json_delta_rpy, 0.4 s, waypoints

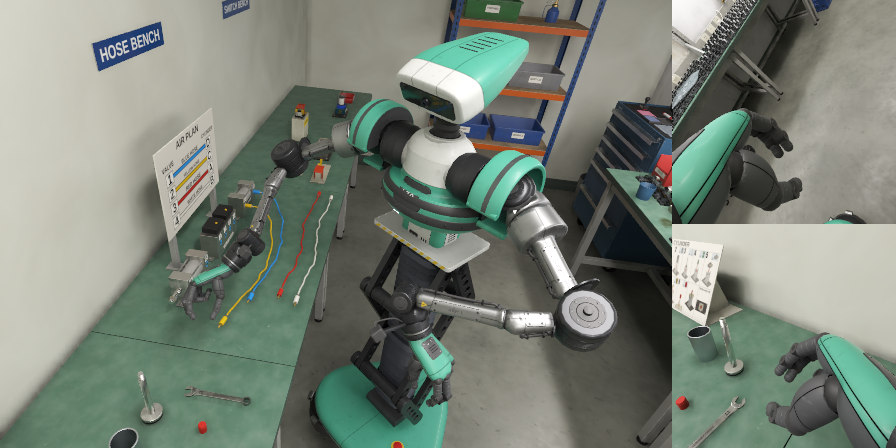R 591 -201 160, 41 46 -79, 86 -49 16, 32, tips 15 23 124, 24 70 125, 6 70 125, -10 40 67, -21 39 60. L 311 299 173, 0 0 -100, 5 -100 0, 32, tips 15 -23 124, 24 -71 125, 6 -71 125, -10 -40 66, -22 -39 59. Base. Camera 869 597 992, -55 -62 -56, -77 63 6

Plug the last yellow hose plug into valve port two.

{"right": {"position": {"x": -43.2, "y": -55.1, "z": -30.8}, "rotation": {"roll": -13.8, "pitch": 12.8, "yaw": -21.6}, "grip": 0.34, "thumb": {"thumb_x": 0.1, "thumb_y": 0.0, "thumb_z": 0.0}, "index": {"index_x": 0.1, "index_y": 0.0, "index_z": -0.4}, "middle": {"middle_x": 0.0, "middle_y": 0.2, "middle_z": 0.1}, "ring": {"ring_x": -0.2, "ring_y": 0.0, "ring_z": 0.2}, "little": {"little_x": 0.7, "little_y": 0.0, "little_z": -0.3}}, "left": {"thumb": {"thumb_x": -0.1, "thumb_y": 0.4, "thumb_z": -0.1}, "index": {"index_x": 0.0, "index_y": -0.1, "index_z": 0.0}, "middle": {"middle_x": -0.1, "middle_y": -0.8, "middle_z": -0.2}, "ring": {"ring_x": 0.0, "ring_y": 0.0, "ring_z": 0.2}, "little": {"little_x": 0.6, "little_y": 0.2, "little_z": -0.3}}, "base": {"forward": 0.0, "left": 0.1, "turn_left": 0.0}}
